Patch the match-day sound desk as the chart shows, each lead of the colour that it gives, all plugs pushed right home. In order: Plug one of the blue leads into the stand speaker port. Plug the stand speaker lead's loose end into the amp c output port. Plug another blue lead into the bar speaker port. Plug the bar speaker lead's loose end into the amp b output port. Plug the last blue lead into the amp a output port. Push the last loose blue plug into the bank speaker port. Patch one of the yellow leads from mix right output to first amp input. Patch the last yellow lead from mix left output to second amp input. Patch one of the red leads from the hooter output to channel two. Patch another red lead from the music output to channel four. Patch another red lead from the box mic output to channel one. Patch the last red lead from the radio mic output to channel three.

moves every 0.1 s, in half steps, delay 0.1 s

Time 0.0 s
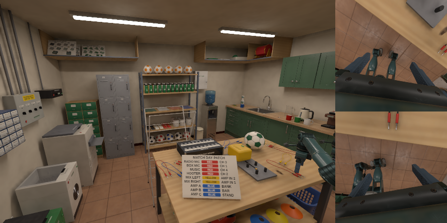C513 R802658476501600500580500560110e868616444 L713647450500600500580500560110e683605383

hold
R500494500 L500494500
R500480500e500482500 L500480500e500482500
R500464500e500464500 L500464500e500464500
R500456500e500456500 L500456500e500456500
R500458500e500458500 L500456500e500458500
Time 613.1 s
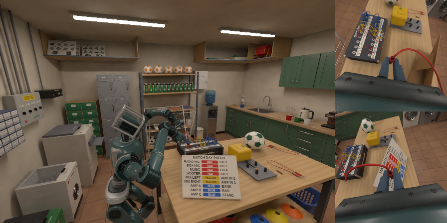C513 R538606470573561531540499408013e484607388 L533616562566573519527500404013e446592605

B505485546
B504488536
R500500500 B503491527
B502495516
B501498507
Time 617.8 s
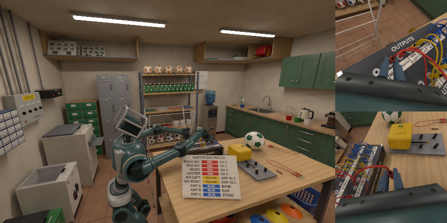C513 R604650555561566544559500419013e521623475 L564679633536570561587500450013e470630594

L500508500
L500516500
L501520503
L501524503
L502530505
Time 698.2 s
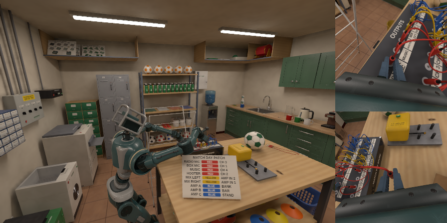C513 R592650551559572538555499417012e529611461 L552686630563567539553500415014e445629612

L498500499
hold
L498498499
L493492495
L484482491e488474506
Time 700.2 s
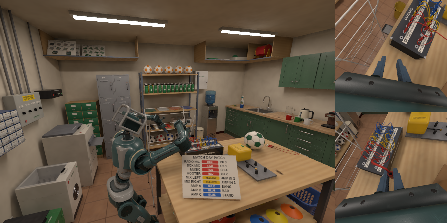C513 R544634554549571550572499430012e522598451 L489645613546583530555499416030e394603625

R412520531500488500500e493484527 L395478483494500513500
R420530537499488502500e496488537 L396478481491500513500
R430540541500490500500e500492546 L402478483491498513500
R434548546500490500500e500494556 L428484488495498511500
R436552550502490501500e497498564 L456490493
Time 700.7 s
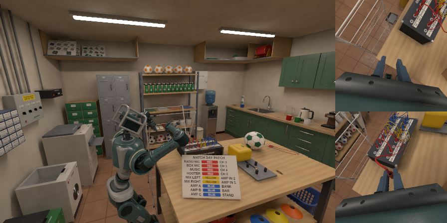C513 R522643565544571555579499438012e521595463 L463639609537589525556500417030e376606625

R449550555500492500500 L481496496498500503500
R465542561500492500500 L494500498
R491532572500494500500
R512528581502494501500
R529522581
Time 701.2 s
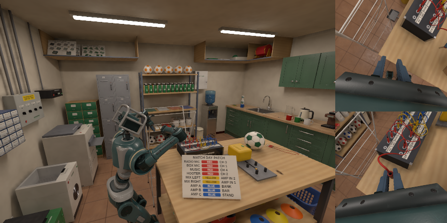C513 R515654584540572558583500444012e520598483 L461638608536590524556500417030e374607625

R543516571500496500500
R562514558
R578514545
R591512530e510528510
R595512518
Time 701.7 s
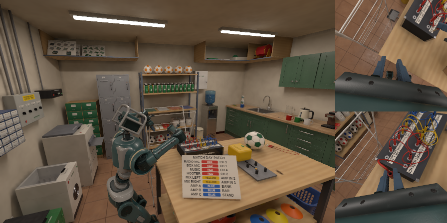C513 R533659599538572558584500445012e521607492 L461639608536590524556500417030e374607625

R587522512503500500500
R575536508
R551546507
R529548503
R512542501
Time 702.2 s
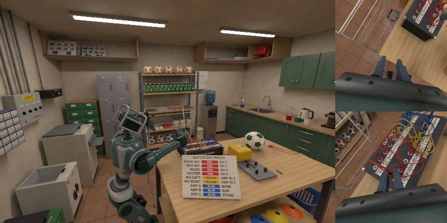C513 R549669601538572559584500445012e524617494 L461639608536590524556500417030e374607625

R503530500
R500516500
R500504500
hold
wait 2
R493498493500494500500
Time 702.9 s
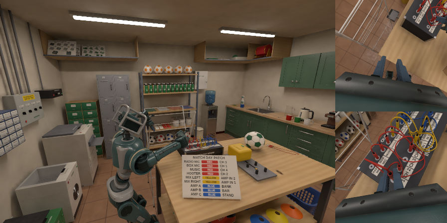C513 R550673601538571559584500445012e525619494 L461639608536590524556500417030e374607625

R484496484500488500500
R481496482500482500500
R483496486500478500500
R497500500500480500500
R511504515500484500500
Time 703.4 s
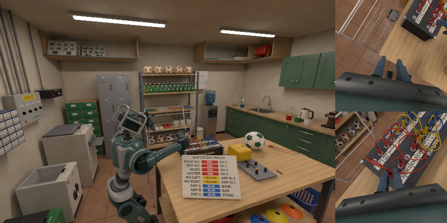C513 R546672598529571564591500458012e528619488 L461639608536590524556500417030e374607625

R515504520500488500500
R514502515501492498500
R510500507
R503502502
hold
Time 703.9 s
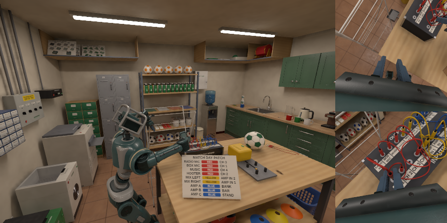C513 R549673601524571566594500466012e528623490 L461639608536590524556500417030e374607625

hold
hold
R492504497
R485508494
R485514494e500492497
R490518498
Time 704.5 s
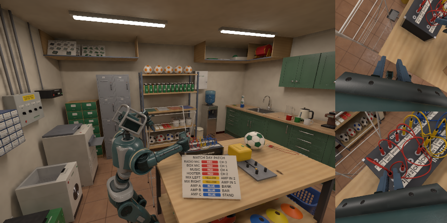C513 R547674600525571566594500465012e528622490 L461639608536590524556500417030e374607625

R496520502
R504520505
R510514507
R510506507
hold
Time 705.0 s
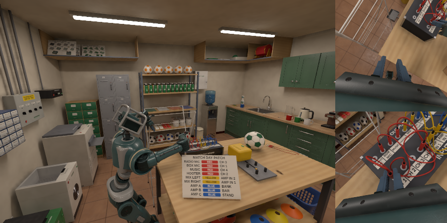C513 R548679601525571566594500465012e528624491 L461639608536590524556500417030e374607625

R502500501
hold
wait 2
R502500501498516499500
R503500500498532499500
R501500498501536498500
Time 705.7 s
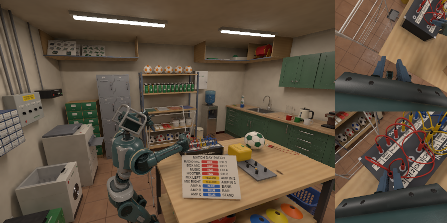C513 R548679602530571563591499458012e526622494 L461639608536590524556500417030e374607625

R501502498501534498500
R503506500500522500500
R503510500
R501514498
R500512500
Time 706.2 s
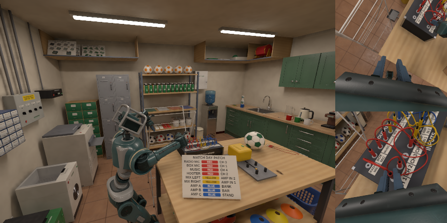C513 R549680602543571556580499441012e524621498 L461639608536590524556500417030e374607625

R500508500
hold
hold
R500508500
R500516500
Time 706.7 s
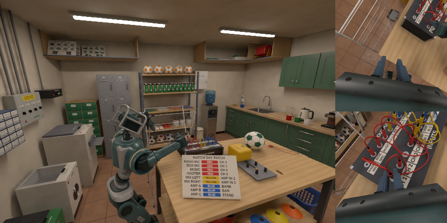C513 R549682602543571557580499441012e524622498 L461639608536590524556500417030e374607625

R502522501
R503528502
R503528502
R505532503
R505538503
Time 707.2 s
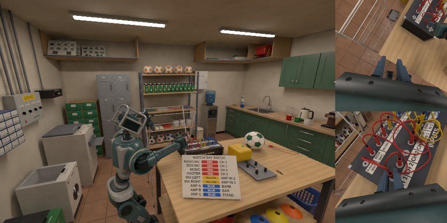C513 R549685602543570557581499441012e524624498 L460638608536590524556500417030e374607625

R505542503
R507546505
R505538503
R505538503
hold
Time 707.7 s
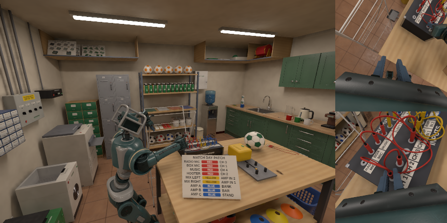C513 R549688602543569558581499441012e524625499 L460638608536590524556500417030e374607625

hold
hold
R502516501
R500504497496500502515
R500502497
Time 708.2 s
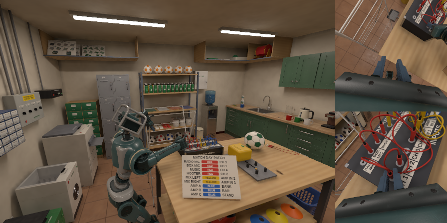C513 R549688602543570557581499441017e524625499 L461639609536590524556500417030e374607625

hold
hold
R498498499
R493490493
R487478484
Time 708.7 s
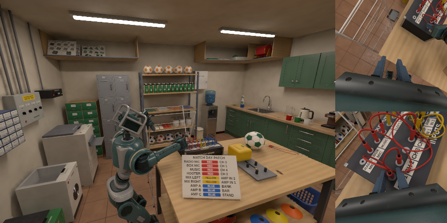C513 R548687601543571556581499441027e525624498 L461639609536590524556500417030e374607625

R478464472
R471452461500500500503
R469442454499502502500
R471438448498502503500
R474430436494504505500e497444442
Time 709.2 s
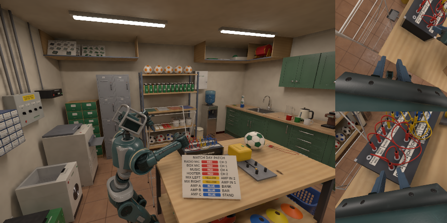C513 R541673590543571556580499440030e526613487 L461639608536590524556500417030e374607625

R479424425491506509500e494444435
R480420417490508510500e492448428
R481424416489508512500
R482438414489508512500
R483452410490508510500
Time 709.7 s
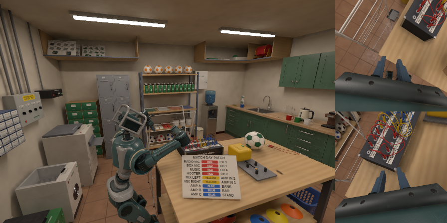C513 R536653567540579546575501434030e524601467 L461639608536590524556500417030e374607625

R482464404490508510500
R481470399489508509500
R478470392489510509500
R479468387489510509500e479498412
R479470387488510511500e476502415
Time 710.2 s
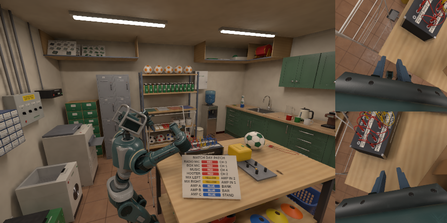C513 R530643539536586536569501428030e520599444 L461639608536590524556500417030e374607625

R480472396489508509500e479512425
R487480425493506507500e485512445
R490488454494504505500
R495496479
R499500494
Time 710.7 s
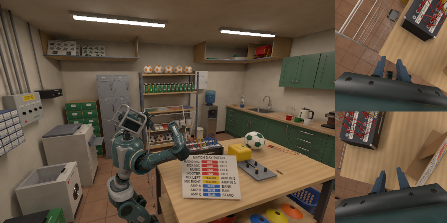C513 R527639521533590529566500425030e517601431 L461639608536590524556500417030e374607625

hold
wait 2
B499498499
B499495498
B498492496
R501500498 B497490495
